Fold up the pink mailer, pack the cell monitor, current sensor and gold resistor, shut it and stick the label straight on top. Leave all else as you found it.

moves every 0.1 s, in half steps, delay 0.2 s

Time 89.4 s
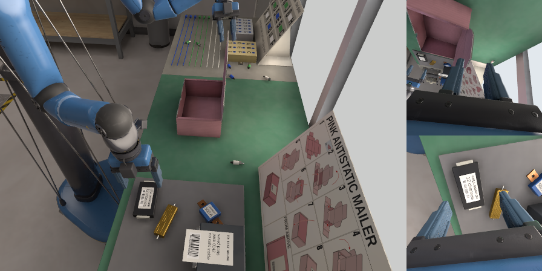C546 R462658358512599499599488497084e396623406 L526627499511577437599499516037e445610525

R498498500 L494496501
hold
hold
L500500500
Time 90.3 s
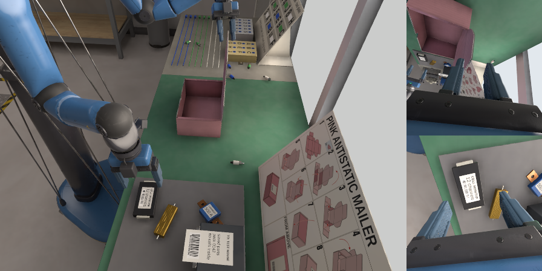C546 R462659358512599499599488497084e395623407 L526627500511577437599499516037e445610525

R498558498502500510500
R498558498502500510500
R498554500499500508500
R500542502499500506500
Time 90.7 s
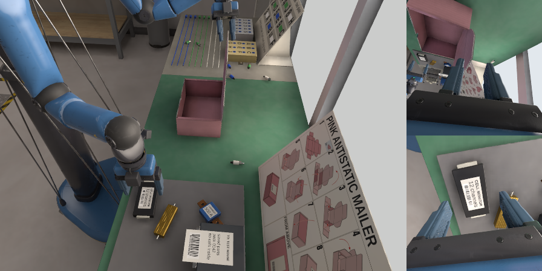C546 R462671358504600500600496497084e396623406 L525627500511577437599499516037e445610525

R500530500
R500516500
hold
hold
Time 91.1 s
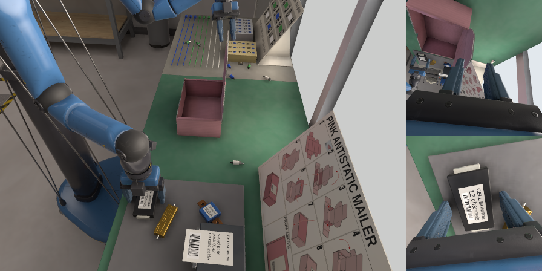C546 R462679358500600500600500497084e397623406 L526627499511577437599499516037e445610525

hold
hold
R500500500500500502460
R500500500500500502460
R500498500500500500460
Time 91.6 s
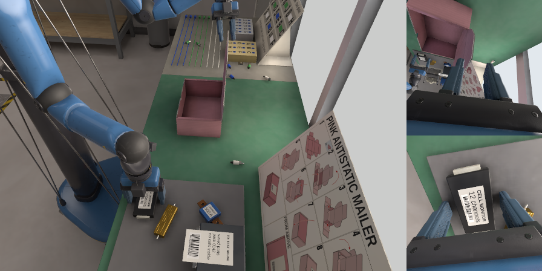C546 R462680358500600500600500497084e397623406 L525627500511577437599499516037e445610525

hold
R498500500500500500460
R500500500500500500460
R500500500500500500490
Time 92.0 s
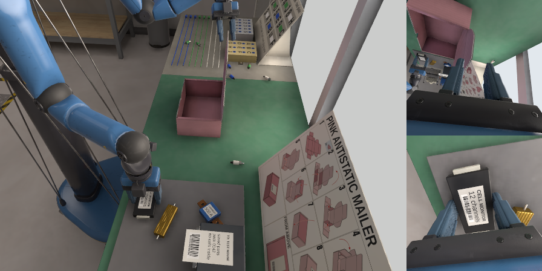C546 R462679358500600500600500497057e397623406 L525627500511577437599499516037e445610525

R500500500500500500490
R500496498500500500490
R500476498500500498500
R500452502499500494500
R507440517499490494500
R517438536497478494500
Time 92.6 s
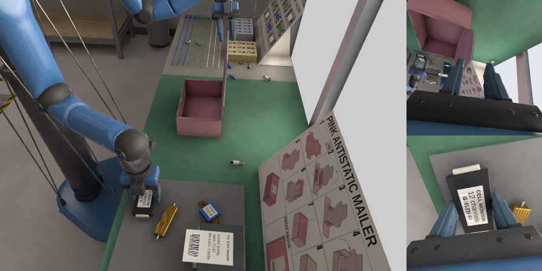C546 R462674358502600499600498497057e396623406 L526627499511577437599499516037e445610525

R530452564495460493500
R544468588493446493500
R552476600491438494500
R553478604491436495500
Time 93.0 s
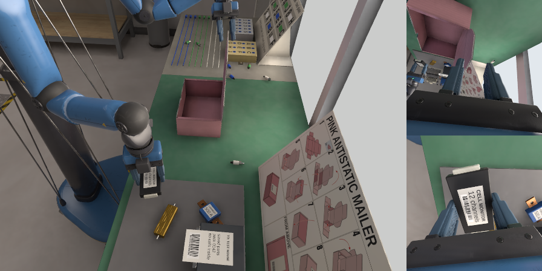C546 R468663371508600496597493525057e394623409 L525627499511577437599499516037e445610525

R551478605491436495500
R553476604493436493500
R553476604493434493500
R553476604491434494500
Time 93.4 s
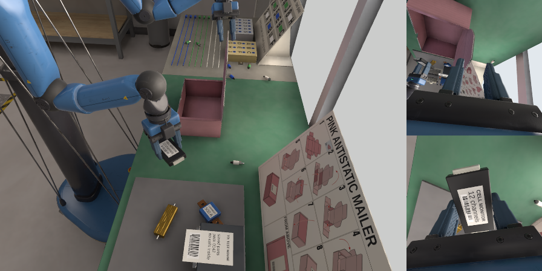C546 R480659395514599494573494568057e396623410 L526627500511577437599499516037e445610525

R553476604491436494500
R553476606493438493500
R547482605493446495500
R541488604495456497500
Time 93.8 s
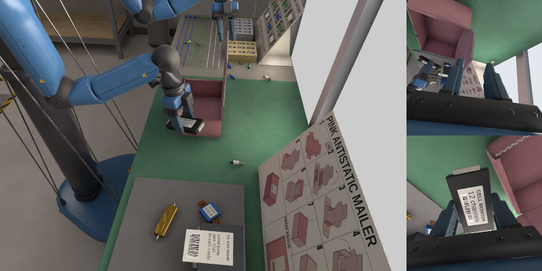C546 R491653417521598495532498595057e404622412 L525627499511577437599499516037e445610525

R533496604498470500500
R525502605498484502500
R519506606500492502500
R517508605
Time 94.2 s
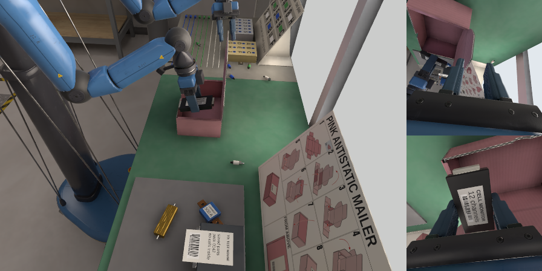C546 R498652440522597497509501600057e413620418 L526627499511577437599499516037e445610525

R516510603501500504500
R515514597501500506500
R511532571502500510500
R506554544503500516500
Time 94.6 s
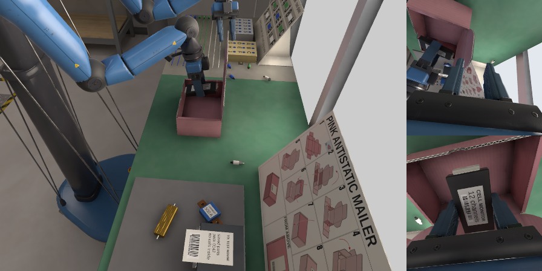C546 R502655463519598497508501600057e422616427 L525627500511577437599499516037e445610525

R503572518504500522500
R501580504504500522500
R500572498503500516500
R499556496502500510500
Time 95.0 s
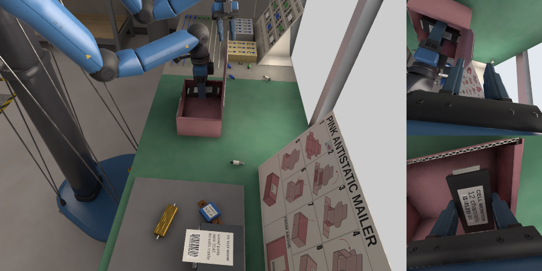C546 R503670469505600499507501600057e430612431 L526627500511577437599499516037e445610525

R498538498
R498524500
R498512500
hold
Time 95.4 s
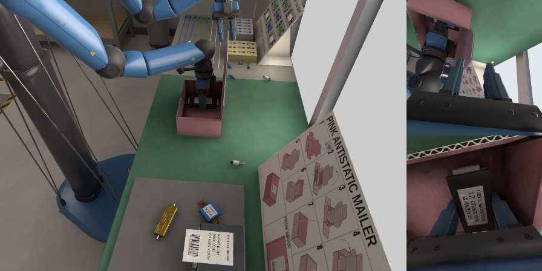C546 R503680469500600500507500600057e432610432 L526627500511577437599499516037e445610525

hold
hold
R500500500500500500510
hold
hold
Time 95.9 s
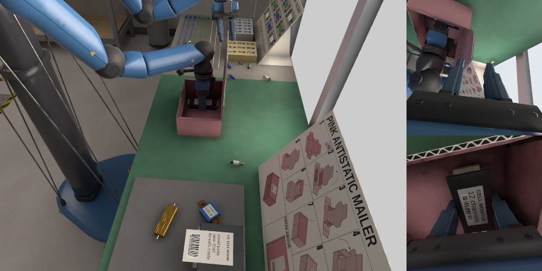C546 R503680469500600500507500600057e432610432 L526627499511577437599499516037e445610525

hold
hold
hold
R500480500500500498500
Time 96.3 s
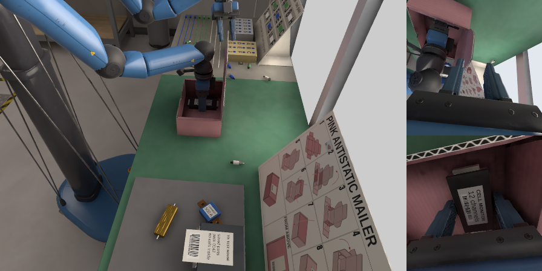C546 R503680469500600500507500600067e433610432 L525627500511577437599499516037e445610525

R500446500499500494500
R497424496500500488500
R493418493499500484500
R488418488498500478500
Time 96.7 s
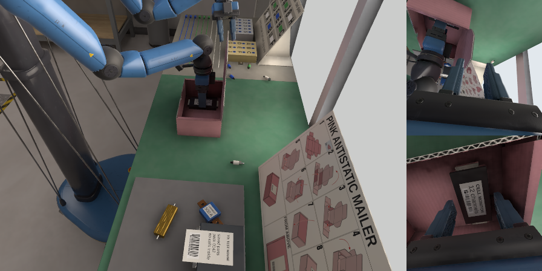C546 R503670469505600500507500600067e429612431 L526627500511577437599499516037e445610525

R485418482497500472500
R482438456498504478500
R485470413502512489500
R490492384504518497500
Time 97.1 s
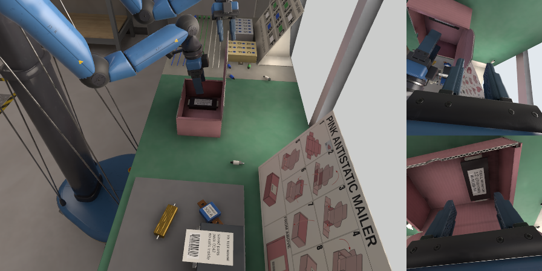C546 R499654463523597498508500600067e419617426 L525627500511577437599499516037e445610525

R490498376504520499500
R488498376504520499500
R488498376502520500500
R488496378502518502500
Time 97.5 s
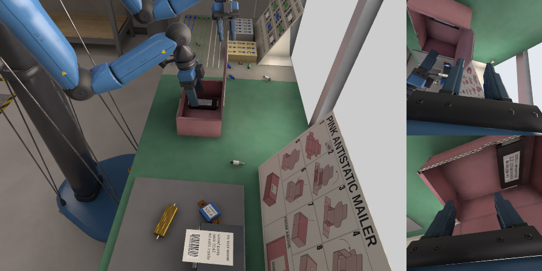C546 R497652437524597499522496597067e410621416 L526627499511577437599499516037e445610525

R486496378504518501500
R490498384502516500500
R496500395500508502500
R503502404501504504500
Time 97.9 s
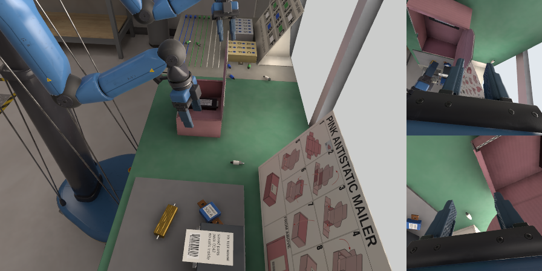C546 R494651411524597499535493593067e405622410 L525627500511577437599499516037e445610525

R508504409501508504500
R514506406501518504500
R521510399503528506500
R526512396505532505500
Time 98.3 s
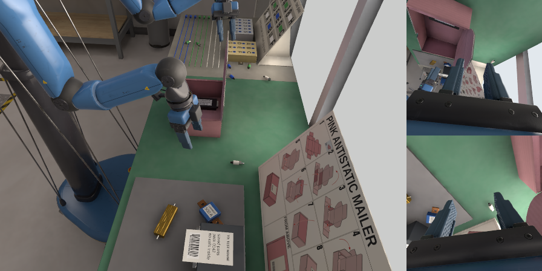C546 R496652390521598499542492590067e410621406 L525627500511577437599499516037e445610525

R527512400505534505500
R528512404505536505500
R528512406505536505500
R528512406505534505500
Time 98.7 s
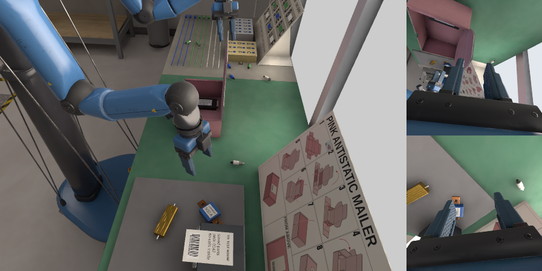C546 R502655368516599499564491576067e421617398 L526627499511577437599499516037e445610525

R528512406505534505500
R522508427503528504500
R510504466
R501500494500502500500
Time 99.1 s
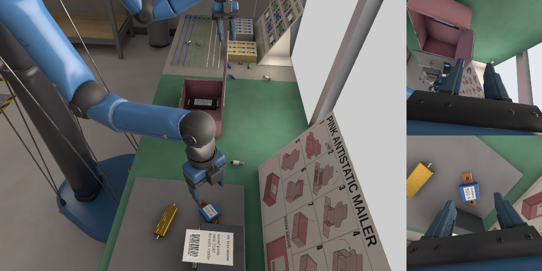C546 R508658349512599499581491558067e431610388 L526627499511577437599499516037e445610525

hold
hold
hold
R500520500501502504505
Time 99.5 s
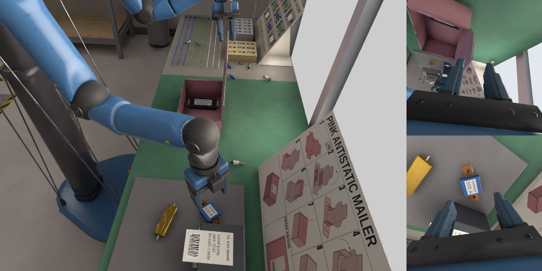C546 R508658348512599499581491557067e432610387 L525627500511577437599499516037e445610525

R502540498499502506500
R502552498499502508500
R500558500500502510500
R498556500500500510500
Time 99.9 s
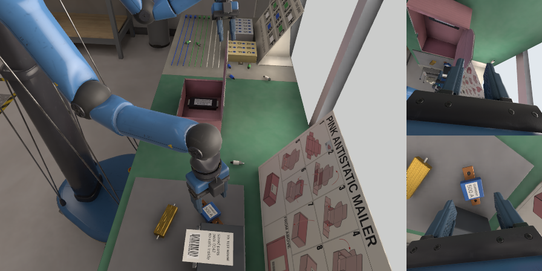C546 R508666348507600499582494556067e434609387 L526627499511577437599499516037e445610525

R498552500501500508500
R500540502501500504500
R500530502501500504500
R500516500
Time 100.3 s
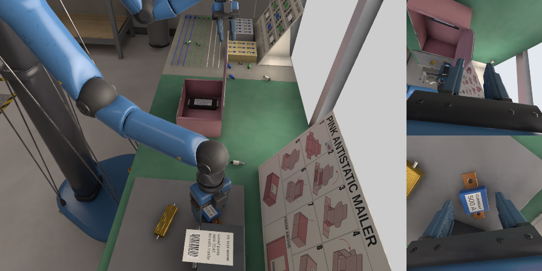C546 R508677348501600500583499556072e438606385 L526627500511577437599499516037e445610525

hold
hold
hold
hold
hold
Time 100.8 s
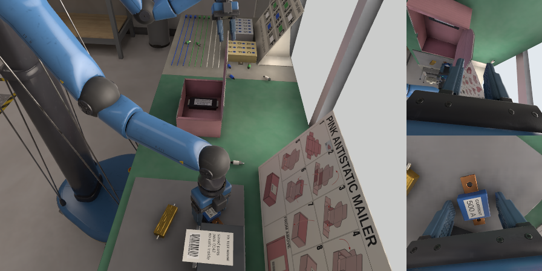C546 R508679348500600500583500556072e439605385 L525627500511577437599499516037e445610525

hold
R498498500
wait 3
R500500500500500500460
R500500500500500500460
R500500500500500500460
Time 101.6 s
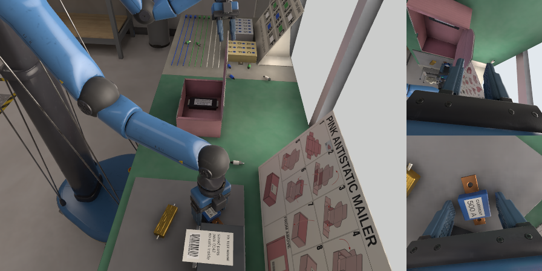C546 R508679348500600500583500556072e438605385 L525627500511577437599499516037e445610525

hold
R500498500500500500460
R500498500500500500460
R500500500500500500490
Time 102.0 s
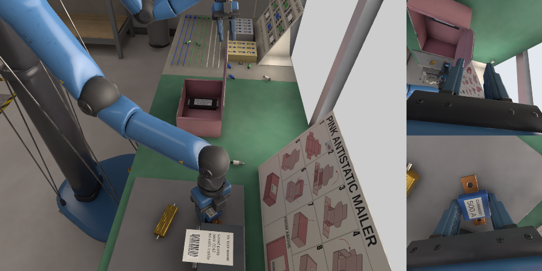C546 R508679348500600500583500556046e439605385 L526627500511577437599499516037e445610525

R500498500500500500490
R500486500500500498490
R500462500499500494500
R495444509499498492500
R490434526499490492500
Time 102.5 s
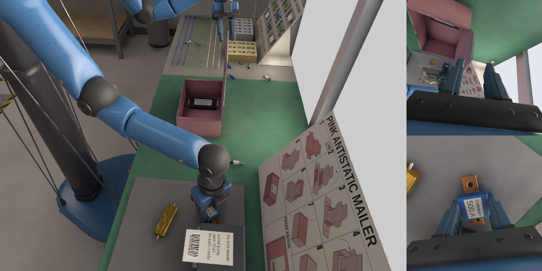C546 R508676348502600500583499556045e437607386 L526627499511577437599499516037e445610525

R485438551496480491500
R478450579494470491500
R470460597494464491500
R470462603494462491500
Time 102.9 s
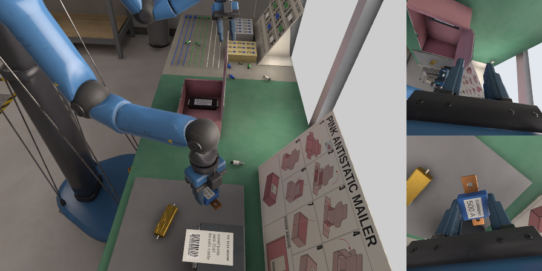C546 R505663359509600498574495567045e427614393 L525627499511577437599499516037e445610525

R470462605494462491500
R472464605496462491500
R474468606496462491500
R481474609495464493500
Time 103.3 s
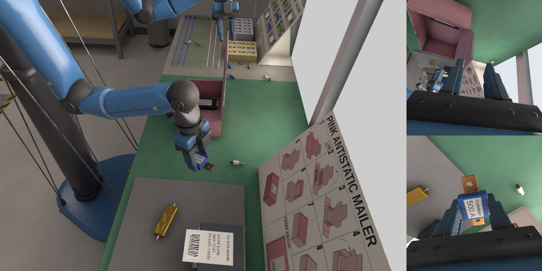C546 R498654382518598497551493586045e414620404 L526627500511577437599499516037e445610525

R489484612493466495500
R498492616495468497500
R505498617496470499500
R509504616494472499500
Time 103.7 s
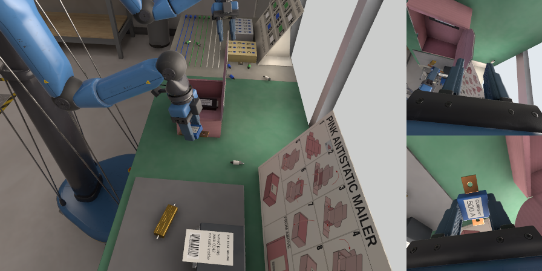C546 R495650406523597497527496596045e407622410 L525627499511577437599499516037e445610525

R510508616496476499500
R514510613498482502500
R518512611499488504500
R521516606501494504500
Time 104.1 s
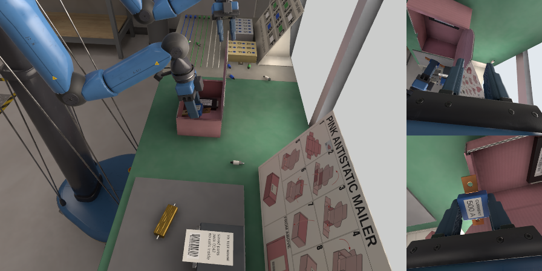C546 R497652431523597498510500600045e410621415 L525627499511577437599499516037e445610525

R518530588501498508500
R513548561502500514500
R508566533504500520500
R502580512504500524500
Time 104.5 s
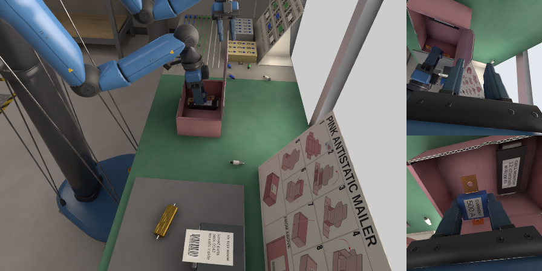C546 R501659450516599498507501600045e419618422 L526627500511577437599499516037e445610525

R498578500502500522500
R500564498500500514500
R500546500501500506500
R498532500
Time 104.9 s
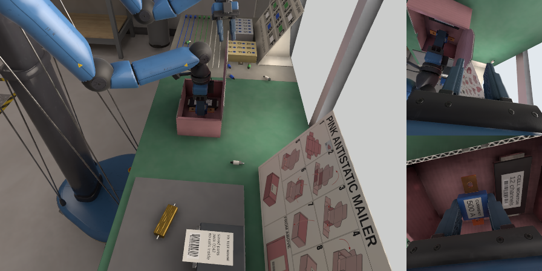C546 R501675451501600499507501600045e426615424 L526627499511577437599499516037e445610525

R498518500
hold
R500502500
hold
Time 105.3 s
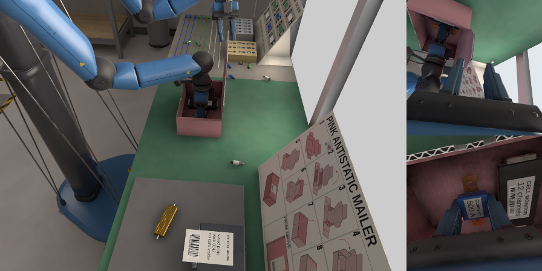C546 R501680451500600500507500600045e426615424 L525627500511577437599499516037e445610525

hold
R500498500
R500498500500500500510
hold
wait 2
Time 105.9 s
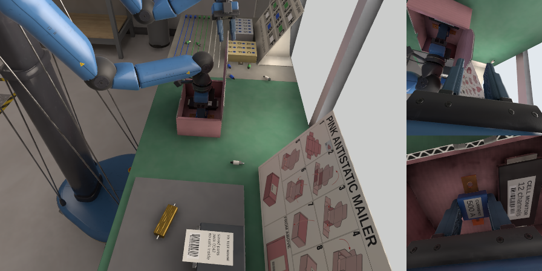C546 R501680451500600500507500600045e427615424 L526627500511577437599499516037e445610525

hold
hold
R498494500
R500464500499500496500
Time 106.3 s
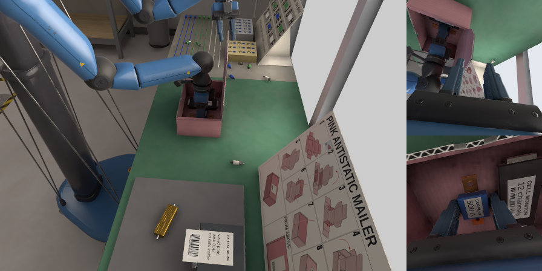C546 R501680451500600500507500600055e427615424 L526627500511577437599499516037e445610525

R500432498500500490500
R495418495500500486500
R488418490498500480500
R485418484497500474500
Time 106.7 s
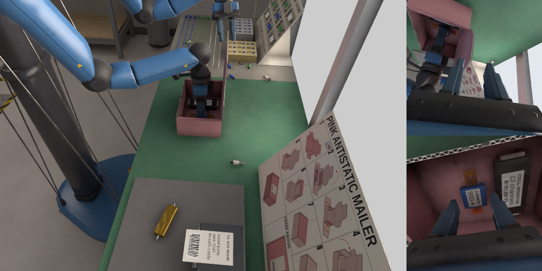C546 R501668451507600500507500600055e423616422 L526627500511577437599499516037e445610525

R483424473497504474500
R483452440503522483500
R487482407509542492500
R489494390512552498500
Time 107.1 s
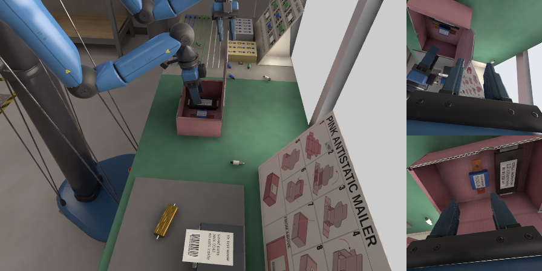C546 R498653444524597499514498599055e412620418 L525627500511577437599499516037e445610525

R488496388512554500500
R489496390512552500500
R485498393512552500500
R481502392511554502500
